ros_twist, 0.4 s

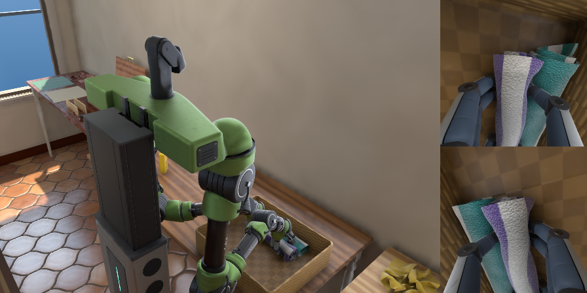R 453 -167 832, 22 -3 -98, -97 13 -22, 19, tips 0 -19 146, 12 18 147, -12 18 147. L 454 -20 831, 22 1 -98, 98 3 22, 20, tips 0 19 146, 12 -18 147, -12 -18 147. Base. Camera -477 -834 1920, 57 66 -48, 76 -65 1

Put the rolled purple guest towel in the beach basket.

right_twist: {linear: {x: 0.009, y: 0.001, z: 0.000}, angular: {x: 0.00, y: 0.00, z: 0.00}}
right_gripper: {position: 0.016}
right_thumb: {thumb_x: 0.000, thumb_y: 0.000, thumb_z: 0.000}
right_index: {index_x: 0.000, index_y: 0.000, index_z: 0.000}
right_middle: {middle_x: 0.000, middle_y: 0.000, middle_z: 0.000}
left_twist: {linear: {x: 0.010, y: -0.001, z: 0.001}, angular: {x: 0.00, y: 0.00, z: 0.00}}
left_gripper: {position: 0.017}
left_thumb: {thumb_x: 0.000, thumb_y: 0.000, thumb_z: 0.000}
left_index: {index_x: 0.000, index_y: 0.000, index_z: 0.000}
left_middle: {middle_x: 0.000, middle_y: 0.000, middle_z: 0.000}
cmd_vel: {linear: {x: 0.000, y: 0.000}, angular: {z: 0.000}}
